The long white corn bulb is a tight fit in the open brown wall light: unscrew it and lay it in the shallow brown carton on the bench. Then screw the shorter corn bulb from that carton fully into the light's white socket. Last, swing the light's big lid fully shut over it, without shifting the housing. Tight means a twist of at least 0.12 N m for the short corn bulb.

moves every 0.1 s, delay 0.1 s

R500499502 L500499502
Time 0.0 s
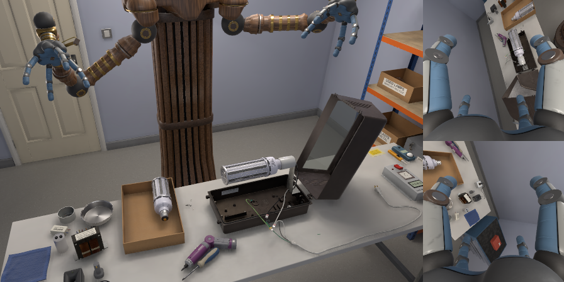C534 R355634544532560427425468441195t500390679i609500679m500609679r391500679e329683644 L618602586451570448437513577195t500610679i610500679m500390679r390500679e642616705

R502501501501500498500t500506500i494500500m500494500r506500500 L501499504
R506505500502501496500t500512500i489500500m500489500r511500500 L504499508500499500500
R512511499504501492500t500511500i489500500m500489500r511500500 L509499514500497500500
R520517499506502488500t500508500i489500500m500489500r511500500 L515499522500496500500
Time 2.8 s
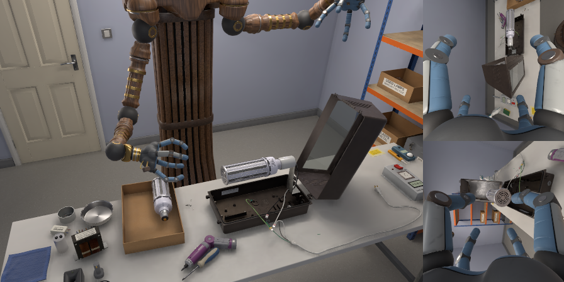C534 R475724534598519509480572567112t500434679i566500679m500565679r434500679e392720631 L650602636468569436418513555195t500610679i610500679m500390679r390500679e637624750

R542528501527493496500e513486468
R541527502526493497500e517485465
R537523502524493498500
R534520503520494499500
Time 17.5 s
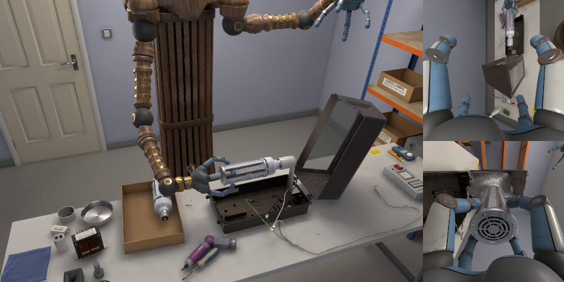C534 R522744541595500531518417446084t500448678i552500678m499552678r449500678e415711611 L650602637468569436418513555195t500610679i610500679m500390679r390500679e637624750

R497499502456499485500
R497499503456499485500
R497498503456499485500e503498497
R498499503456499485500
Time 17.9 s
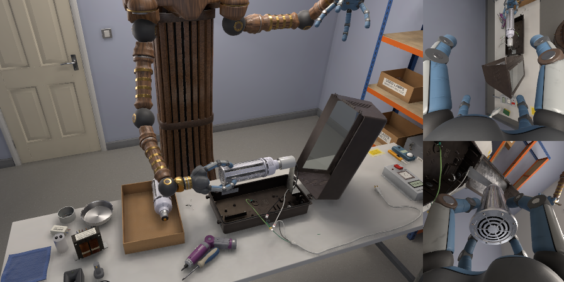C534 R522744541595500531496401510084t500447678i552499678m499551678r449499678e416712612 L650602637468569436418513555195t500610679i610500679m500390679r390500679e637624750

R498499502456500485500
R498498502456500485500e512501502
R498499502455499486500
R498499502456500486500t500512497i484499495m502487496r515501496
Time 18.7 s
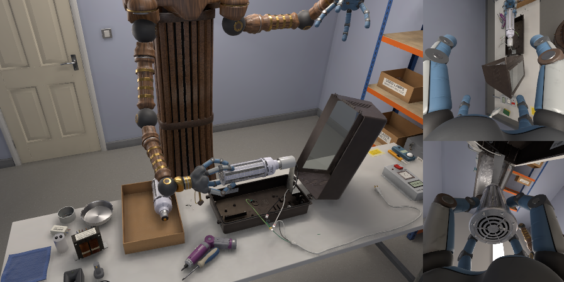C534 R521743541595500532471457586087t500445679i554498679m500552678r447499678e419713613 L650602637468569436418513555195t500610679i610500679m500390679r390500679e637624750

R499499502502500500500t500499500i502500500m500502500r498500500
R499499501503500501500t500497500i503500500m500503500r497500500
R498499501516500505500
R498499501533500511500m500502500r498500500
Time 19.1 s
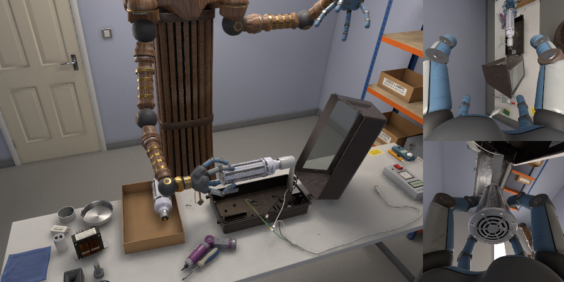C534 R522743542595500532473447580093t500442679i557498679m500554678r445499679e419713613 L650602637468569436418513555195t500610679i610500679m500390679r390500679e637624750

R498499501543500514500i501501500m500503500r498501500
R499499500545500515500r498501500
R499499501545500515500i501501500
R499499501545500515500m500501500
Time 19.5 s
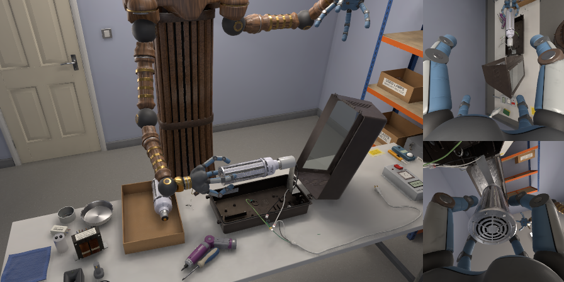C534 R522743541595500531490405529096t500442679i558499679m500557678r443500679e419713613 L650602637468569436418513555195t500610679i610500679m500390679r390500679e637624750

R498499501545500515500
R498499501545500515500
R498499501545500515500e498496494
R499499501545500515500
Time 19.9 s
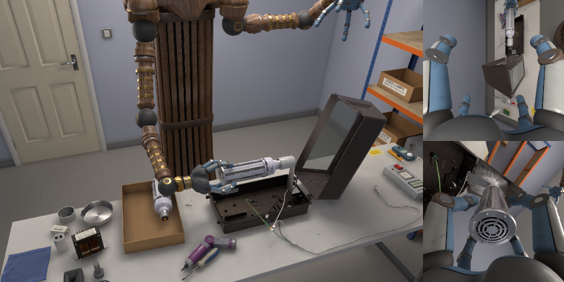C534 R522744542595500531513408462096t500442679i558500679m500557678r442500679e419713613 L650602637468569436418513555195t500610679i610500679m500390679r390500679e637624750

R498499501545500515500m500501500
R498499502545500515500
R498499501545500514500
R499499501545500514500
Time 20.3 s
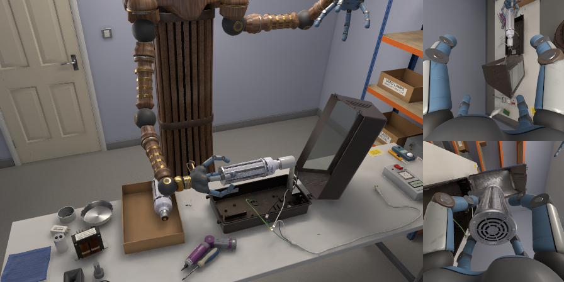C534 R521744541595500531528458414097t500442679i558500679m500558678r442500679e418713613 L650602637468569436418513555195t500610679i610500679m500390679r390500679e637624750

R499499501545500515500e496495493
R498499501545500515500
R497499500545500515500
R498499501545500514500e498497495
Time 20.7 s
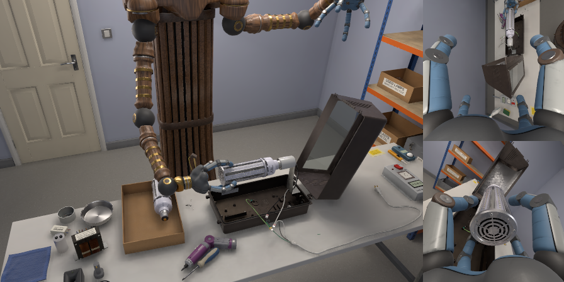C534 R521744541595500531530520407097t500442679i558500679m500558678r442500679e416712612 L650602637468569436418513555195t500610679i610500679m500390679r390500679e637624750

R499499501545500515500
R499499501545500515500
R499498501545500515500
R498499501545500515500
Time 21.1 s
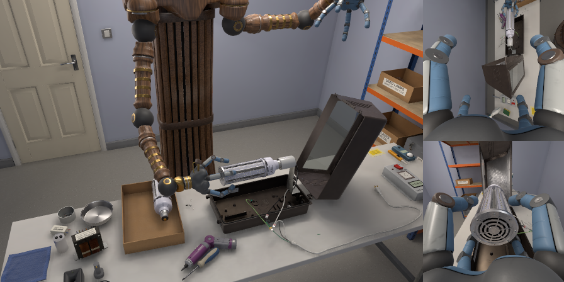C534 R522744541595500531519580443097t500442679i558500679m500558678r442500679e415712611 L650602637468569436418513555195t500610679i610500679m500390679r390500679e637624750

R498499501544500515500e497496495
R498499501544501515500
R498499501545501515500
R498499502545500515500
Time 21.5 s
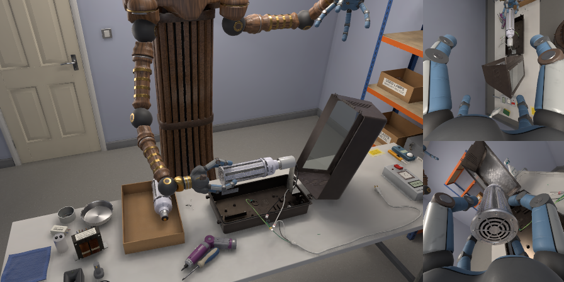C534 R522744541595501531497600507097t500442679i558500679m500558678r442500679e414711610 L650602637468569436418513555195t500610679i610500679m500390679r390500679e637624750

R499499501545500514500e499494494
R499499501545500515500
R498499501545500515500
R498498501545500515500e492492490
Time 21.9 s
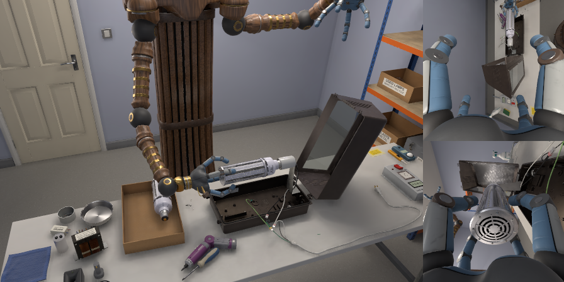C534 R522744542595500532477570568097t500442679i558500679m500558678r442500679e413710609 L650602637468569436418513555195t500610679i610500679m500390679r390500679e637624750

R499499501545500515500e485486484
R497499500546500516500i499500500e486485483
R497500501535500512500t500505500i495500500m500496500r505500500e491488487
R498499501517500506500
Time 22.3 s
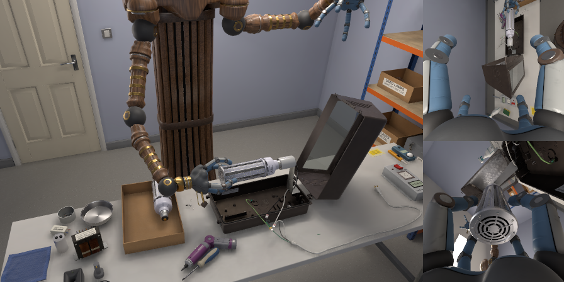C534 R521744542595500532468501595095t500443679i557500679m500557678r443500679e406705604 L650601637468569436418513555195t500610679i610500679m500390679r390500679e637624750

Rt500505500i495500500m500496500
R499499501500500500500t500499500i500501500m500496500r504500500
Rt500501500i498500499m500499500r501500500
Rt500507498i490500497m500493498r508500498
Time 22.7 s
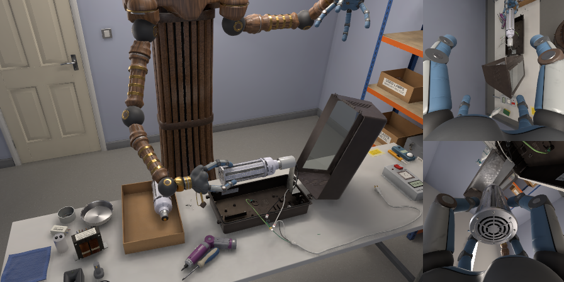C534 R522744541595500532468497595088t500445679i554500679m500553678r448500679e406705603 L650602637468569436418513555195t500610679i610500679m500390679r390500679e637624750

Rt500513496i482500495m500486496r515500495
R498498501488500496500t500514496i479500494m500482495r519500494
R497498501469500489500m500484496
R497498501457500485500
R497498501454500484500e506501501
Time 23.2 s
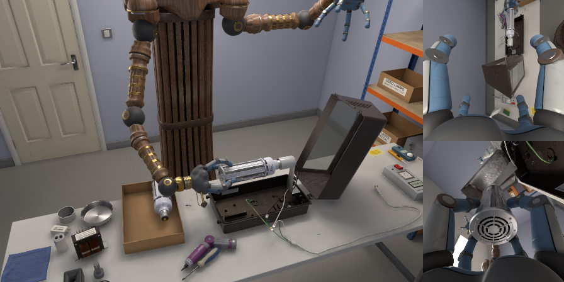C534 R522744541595500532470528591084t500448678i553500678m500551678r449500678e407706605 L650602637468569436418513555195t500610679i610500679m500390679r390500679e637624750

R497498501453500484500
R497499501453500484500
R497499501454500484500e507501500
R497498501454500484500
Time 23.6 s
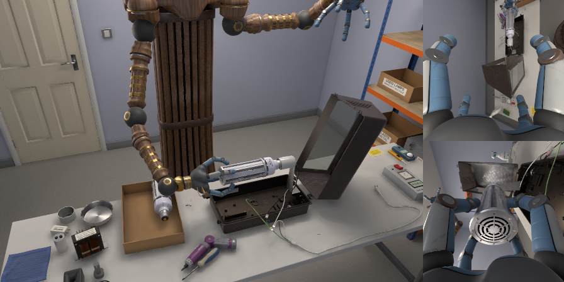C534 R522744541595501531483586548084t500448678i553501678m500551678r449500678e408708607 L650602637468569436418513555195t500610679i610500679m500390679r390500679e637624750

R497498501454500484500
R497498501454499484500
R497498501453499484500m501483495e507498497
R497498501453499483500
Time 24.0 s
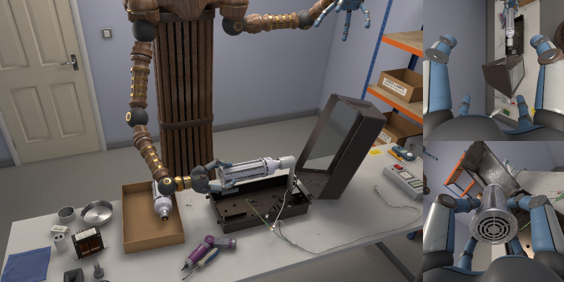C534 R521744541595501531505598481084t500448678i552501678m499552678r449500678e410709608 L650602637468569436418513555195t500610679i610500679m500390679r390500679e637624750

R497498501454499483500
R497498501454499484500e505499498
R497498502454500484500
R497498502454499484500
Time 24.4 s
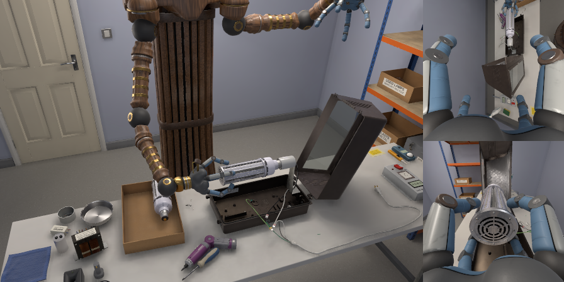C534 R521744541595501531525558422084t500448678i552501678m499552678r449500678e411710610 L650602637468569436418513555195t500610679i610500679m500390679r390500679e637624750

R497498502455499485500
R497498502456499485500e505496496
R497498502456499485500
R497498502455499485500
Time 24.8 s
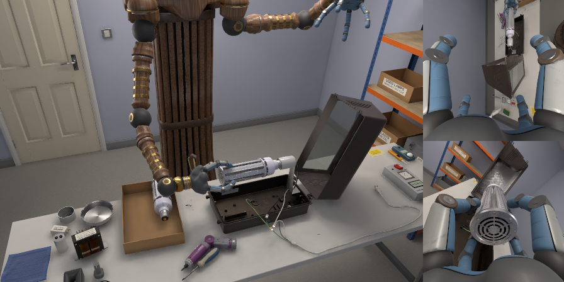C534 R521744541595500530530490405084t500448678i552501678m499552678r449501678e413711610 L650602637468569436418513555195t500610679i610500679m500390679r390500679e637624750

R497498502455499485500
R497498502456499486500i481498495
R496498502456499486500e503497496
R496498502456499485500e502497495
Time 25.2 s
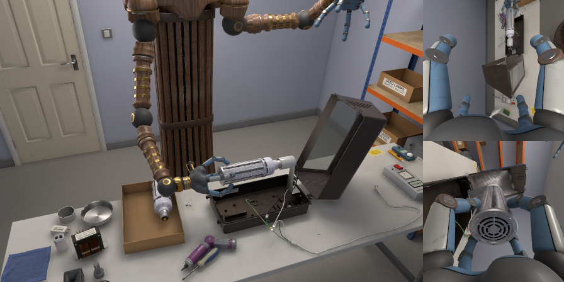C534 R521744541595500531521428434084t500448678i552501678m498552678r448500678e414711611 L650602637468569436418513555195t500610679i610500679m500390679r390500679e637624750

R497499502456499485500e505497496
R497499502456500485500
R497498502455500486500
R497498502455500486500i482498494m503483495r519501494
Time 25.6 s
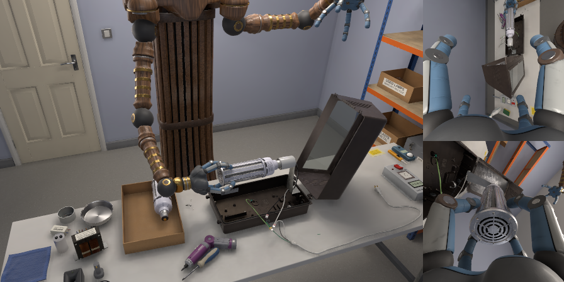C534 R521744541595499531504401486084t500448678i552501678m498551678r448500678e415711611 L650602637468569436418513555195t500610679i610500679m500390679r390500679e637624750

R497498502456499485500e502497496
R497499502456499485500e508498498
R497499502455500485500e514502504
R497499502456500485500
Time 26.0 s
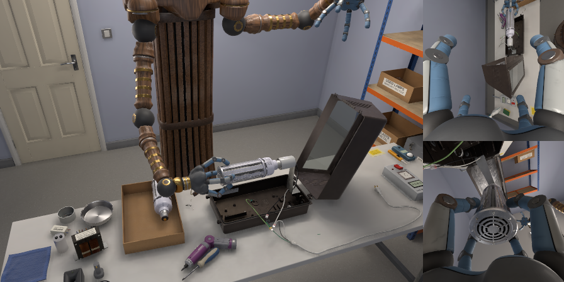C534 R520744541595500532480421558084t500447678i552500678m499550678r449499678e418712613 L650602637468569436418513555195t500610679i610500679m500390679r390500679e637624750

R498499502463500488500t500508498i488500497m501491497r511501497
R498498502478500493500t500501500i498500500m500498500r502500500
Rt500499500i501500500m500501500r499500500
Rt500499500m500502500r498500500
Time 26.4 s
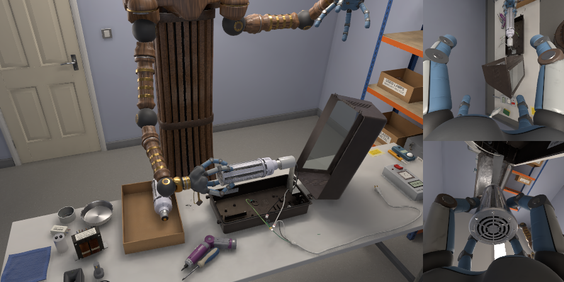C534 R520744541595500531472458586086t500446679i553499679m500551678r448499678e419713613 L650602637468569436418513555195t500610679i610500679m500390679r390500679e637624750

R498499501502500500500t500499500i501501500m500502500r498500500
Rt500498500i502501500m500503500r498500500
Rt500498500i503500500r497500500
hold
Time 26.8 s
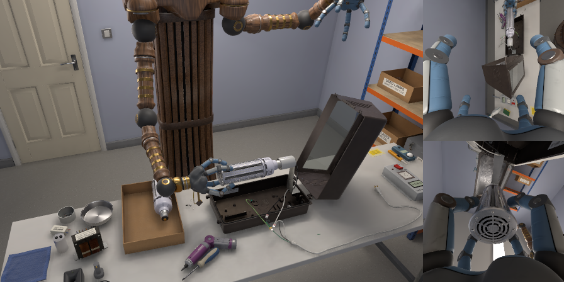C534 R520744541595500531472456585092t500443679i556500679m500554678r445499678e419713613 L650602637468569436418513555195t500610679i610500679m500390679r390500679e637624750

Ri502500500m500503500r498501500
R499499501502500501500t500497500i504500500m500506501r495501500
R499499501507500503500t500491500i509500500m500511501r490501500
R498499501515500505500t500486500i514500500m500515501r485500501
R498499501525500508500t500483500i517501500m500517500r483500500
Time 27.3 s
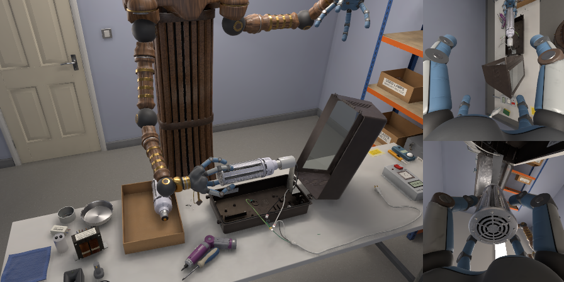C534 R520744541595500531473449582107t500436679i563499679m500563679r437500679e419713613 L650602637468569436418513555195t500610679i610500679m500390679r390500679e637624750

R499499501532500510500t500483500i518501500m500518500r482500500
R499499502535500511500
R498500502537500512500i507500500
R498500501537500513500r497500500
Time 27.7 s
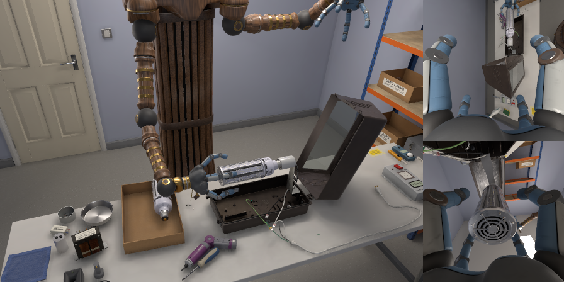C534 R520744541595500531484413547145t500417679i582500679m500582679r418500679e419713614 L650602637468569436418513555195t500610679i610500679m500390679r390500679e637624750

R498499501537500513500e498496494
R499498501536500512500m500501500
R499499501533502513500
R499499501526504515500
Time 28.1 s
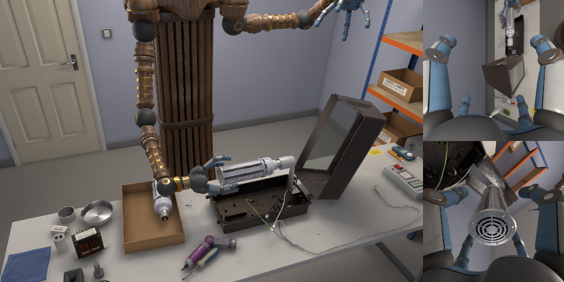C534 R520744541595501531503400494147t500417679i583500679m500583679r417500679e418713614 L650602637468569436418513555195t500610679i610500679m500390679r390500679e637624750

R500497502519506517500
R502496503513507519500
R503496504509507521500
R503496503507507521500
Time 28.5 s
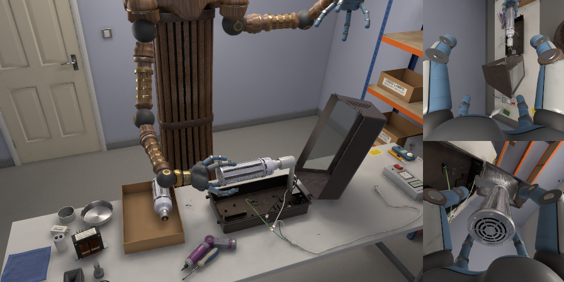C534 R521744541595519524527410466147t500417679i583500679m500583679r416500679e414718621 L650601637468569436418513555195t500610679i610500679m500390679r390500679e637624750

R504496503506506521500
R506497503506504521500e497494489
R507497502506503521500
R507497502506503521500
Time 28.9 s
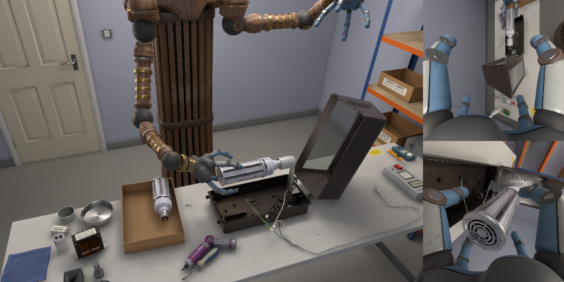C534 R524744542586547520551427455147t500417679i583500679m500583679r416500679e412716619 L650602637468569436418513555195t500610679i610500679m500390679r390500679e637624750

R508496504506502521500
R509496504506500521500
R510496504506499521500
R510496503506499522500
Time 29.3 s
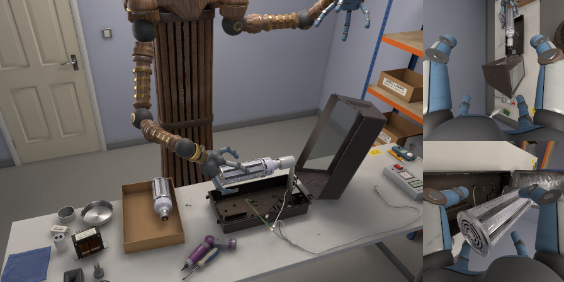C534 R527743543568569524569451447147t500417679i583500679m500583679r416500679e417708607 L650601637468569436418513555195t500610679i610500679m500390679r390500679e637624750

R511496503506498522500
R512497503505497521500
R513497504503496520500
R513496505500496520500
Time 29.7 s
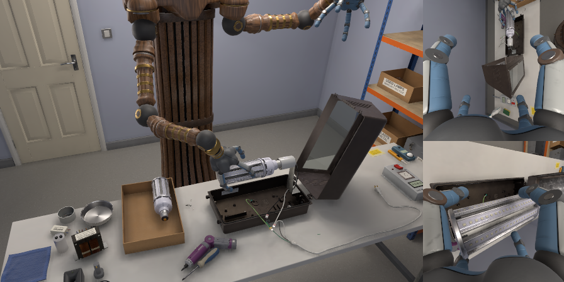C534 R532743545542585532582480447147t500417679i583500679m500583679r416500679e429694593 L650602637468569436418513555195t500610679i610500679m500390679r390500679e637624750

R514496505498496520500
R515497506496495519500
R515497506494495518500
R514497506494495517500e545466494
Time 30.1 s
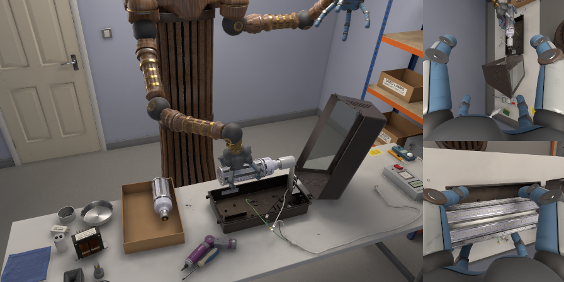C534 R538743547513594531588504453147t500417679i583500679m500583679r416500679e447680587 L650602637468569436418513555195t500610679i610500679m500390679r390500679e637624750

R512498505495496515500
R508498504496497510500
R503498503497498505500t500505500i496500500m500496500r504500500
R499498502t500510500i491500500m500491500r510500500
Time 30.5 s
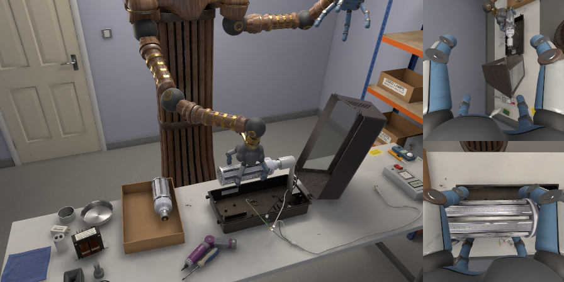C534 R542742548494596526588517457147t500417679i583500679m500583679r416500679e458672587 L650602637468569436418513555195t500610679i610500679m500390679r390500679e637624750

Rt500511500i489500500m500489500r512500500
R498499501500500500500t500508500i488500500m500501500r499500500
Rt500498500i488500500
R499499502t500499500i492500500m501489500r511499500
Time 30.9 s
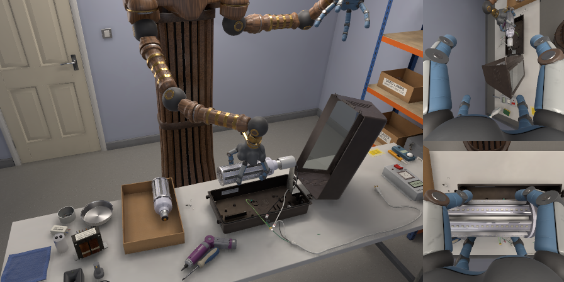C534 R542742548492597525588518457132t500427679i574500679m499578679r422501679e459672587 L649601636468569436418513555195t500610679i610500679m500390679r390500679e637623750

Rt500509499i479500497m501474498r527499498
Rt500520497i467501492m501461493r540499493
Rt500520497i466502492m502463493r537498493
Ri469506493m506469494r531494494
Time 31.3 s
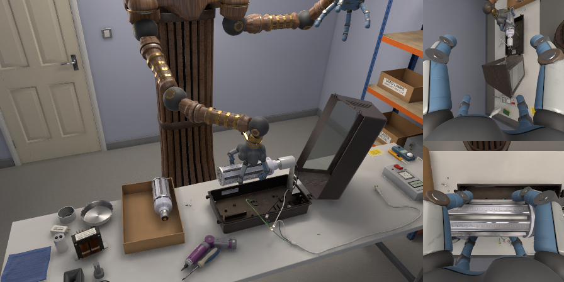C534 R543742548492597524588518457122t500428679i566494678m494569678r431506678e459671587 L650602637468569436418513555195t500610679i610500679m500390679r390500679e637624750

Rt500519497i471509494m510472495r528490495
Rm511472495r528488495
Ri471510494r528487495
Rm512472495r528486495
Ri471511494m513472495r528485495
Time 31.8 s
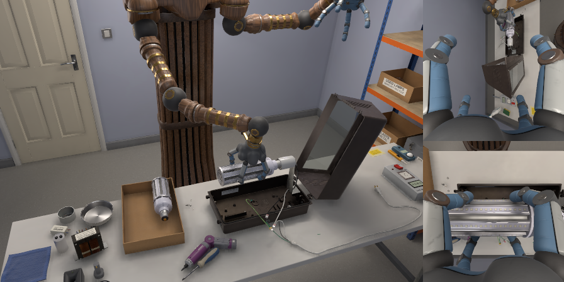C534 R543742548492597524588518457120t500429679i565494678m494569678r431506678e459672587 L650602637468569436418513555195t500610679i610500679m500390679r390500679e637624750

R497499502499500500500i472512494m514472495r528484495
R497499503495500498500r528483495
R496499504490500497500i471513494m515472495r528482495
R495500505484500495500r528481494
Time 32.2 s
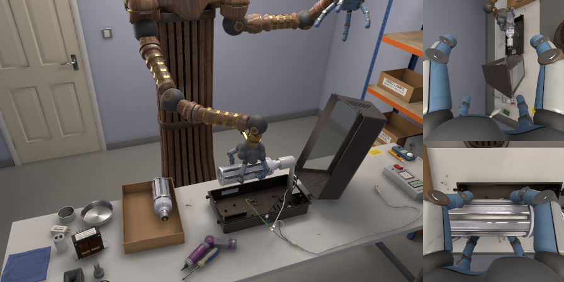C534 R543742548494598517589513456120t500429679i565494678m494569678r431506678e454675587 L650602637468569436418513555195t500610679i610500679m500390679r390500679e637624750

R495500505481500494500i471514494m516472495r528480494
R496500505479500493500i470515493r527479494
R496500506478500493500t500519497m517472494r527478494e472521506
R496500505478500493500
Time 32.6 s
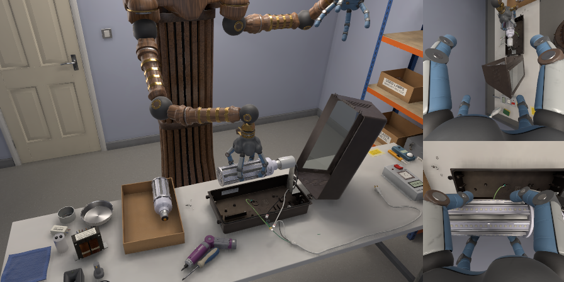C534 R542742549505599486589489455121t500429679i566495678m494569678r431506679e439687589 L650601637468569436418513555195t500610679i610500679m500390679r390500679e637624750

R496501505478500493500i469516492m518473494r527476493
R496501505478500493500
R496501504478500493500t500520497i469518492m519473494
R496501504478500493500
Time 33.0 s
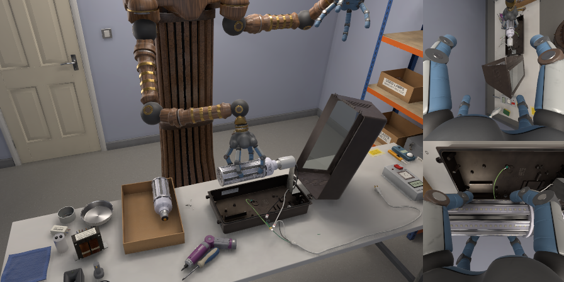C534 R542742549515588454586466463121t500428678i566495678m494569678r431505678e429696595 L650602637468569436418513555195t500610679i610500679m500390679r390500679e637624750

R496501504478500493500t500519497m521473494r526476494e483516514
R496502503478500492500e484515513
R496502503478500492500i469519492m522473494e485515514
R496502503477500493500t500520497i471520493e488514515
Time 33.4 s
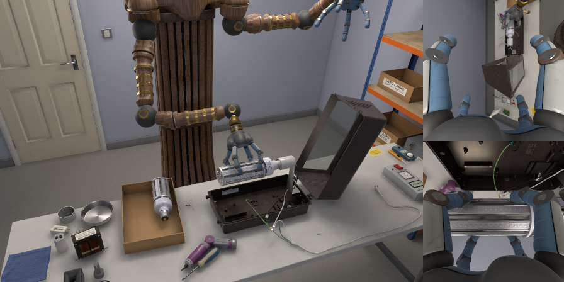C534 R542743550523566429581447477121t500428678i566495678m495569679r431505679e421704601 L650602637468569436418513555195t500610679i610500679m500390679r390500679e637624750

R497502502477500493500e491512514
R497502502478500492500t500519497i470520492m523472493r525476494
R497502502478499492500t500518498i471521493r525477494
R497501502479500493500e500506508
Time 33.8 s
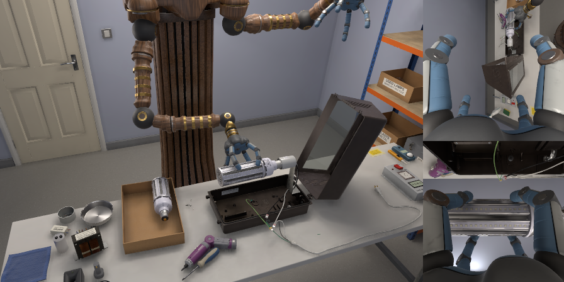C534 R541744550529541413576435494121t500428678i566494678m495568679r432505679e417708606 L650602637468569436418513555195t500610679i610500679m500390679r390500679e637624750

R497500502482500495500 L498499502
R496498501488500497500t500520497i470523492
R495498501494500498500
R494498500
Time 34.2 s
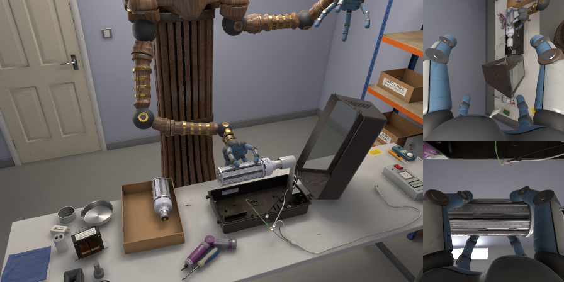C534 R541744550531518407571430510121t500427679i566494678m495568678r432504679e416710609 L650602637468569436418513555195t500610679i610500679m500390679r390500679e637624750

hold
hold
hold
hold
R495497500
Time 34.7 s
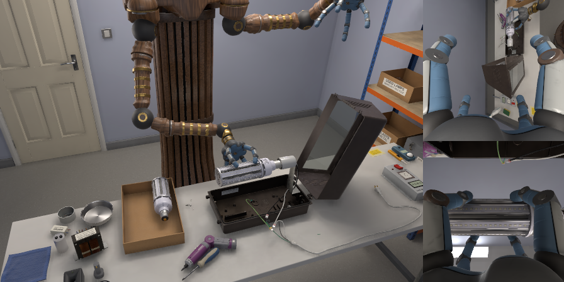C534 R540744549531518407571430510121t500427679i566494678m495568678r432504679e416710609 L650602637468569436418513555195t500610679i610500679m500390679r390500679e637624750

R491497499500500500500
R485497497502500501500
R480496495504500501500
R473495492508500502500e477493493
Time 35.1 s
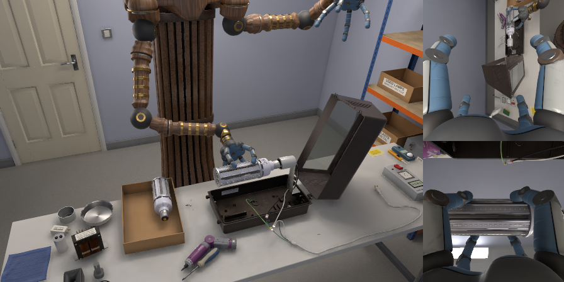C534 R536744548531520407572431508121t500427679i566494678m495568678r432504679e410710609 L650602637468569436418513555195t500610679i610500679m500390679r390500679e637624750

R468495490511500504500e472490491
R465494489515500505500e470488490
R464494489518501506500e472486490
R463494490519502506500e475484489
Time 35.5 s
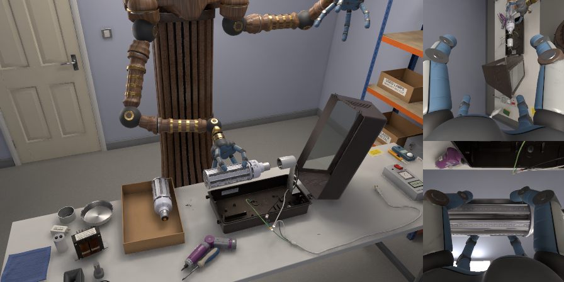C534 R524743545530536412575434498121t500427679i566494678m495568678r432504679e399706606 L649602637468569436418513555195t500610679i610500679m500390679r390500679e637624750

R463494491520502506500
R463494491519504506500
R464494492519507505500
R466494493518511504500e499493493
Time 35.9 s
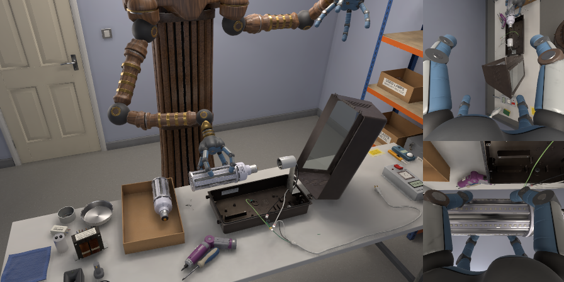C534 R507743540521566427580446474121t500427679i566494678m495568678r432504679e387699602 L650602637468569436418513555195t500610679i610500679m500390679r390500679e637624750

R467495493517513503500e504495493
R469496495516515502500e506498496
R469496495515516502500
R468496495514517501500
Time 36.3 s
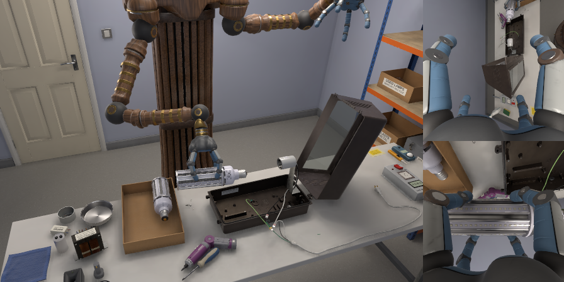C534 R494743538507581442576457450121t500427679i566494678m495568678r432504679e387698601 L650602637468569436418513555195t500610679i610500679m500390679r390500679e637624750

R467497495514517500500
R465498496512517499500
R462498496510518499500e497501502
R459499497507519499500e494502504
